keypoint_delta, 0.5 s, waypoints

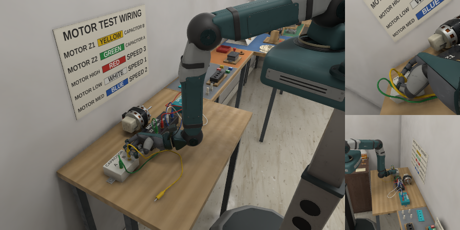R -157 581 621, -73 23 -65, -65 6 75, 0, tips 17 35 107, 18 57 109, 7 45 63. Camera 1492, 0 56 83, 100 0 0

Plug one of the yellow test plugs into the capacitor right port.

R500504500497500503503500496t502507497i501493497m500500500
